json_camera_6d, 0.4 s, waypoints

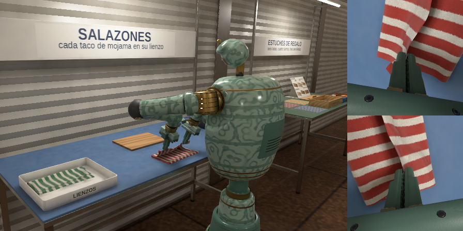R 70 158 1778, -38 88 29, -67 -48 57, 2. L -48 187 1658, -25 87 43, 68 47 -56, 2. Base. Camera 643, 2 -97 -24
{"right": {"position": [0.070, 0.158, 1.778], "rotation": [-0.635, -0.025, -0.772, -0.671, -0.477, 0.568], "gripper": 0.002}, "left": {"position": [-0.048, 0.187, 1.658], "rotation": [0.689, -0.154, 0.708, 0.681, 0.474, -0.559], "gripper": 0.002}, "base": [0.000, 0.000, 0.000]}

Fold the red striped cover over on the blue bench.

{"right": {"position": [0.083, 0.192, 1.774], "rotation": [-0.641, -0.030, -0.767, -0.678, -0.446, 0.584], "gripper": 0.000}, "left": {"position": [-0.035, 0.221, 1.654], "rotation": [0.689, -0.153, 0.708, 0.687, 0.449, -0.571], "gripper": 0.000}, "base": [0.000, 0.000, 0.000]}
